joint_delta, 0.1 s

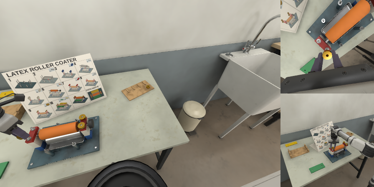R joints -103 108 87 103 72 89 -150, 557 375 159, -1 0 -100, -50 -87 0, 29. Torso joints 606. Base. Head -15 45. Camera 248 -22 580, 68 -19 -71, -26 -96 0

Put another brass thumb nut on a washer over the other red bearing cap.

R502497505503504495496487 B500500500
